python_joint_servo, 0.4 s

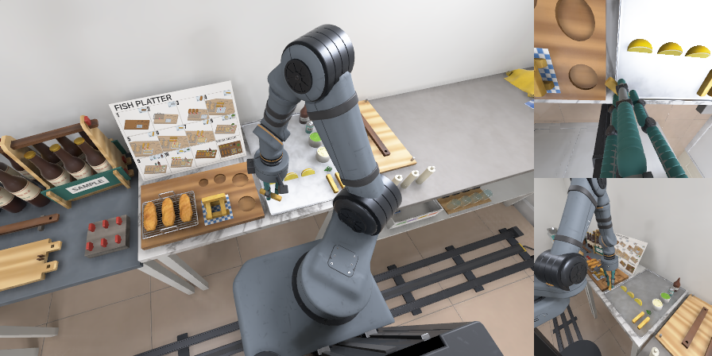R joints 45 -75 31 135 -6 17 -20, 406 23 73, 0 -1 -100, 75 -67 1, 25. Torso joints 860. Base. Camera 8 150 801, 53 -15 -84, -27 -96 0
arm.servo_j([0.780, -1.306, 0.542, 2.350, -0.110, 0.294, -0.353])
arm.gripper.move(0.025)
torso.move(0.860)
base.move(0.000, 0.000, 0.000)

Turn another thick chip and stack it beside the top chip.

arm.servo_j([0.547, -1.363, 0.551, 2.193, -0.133, 0.464, -0.599])
arm.gripper.move(0.021)
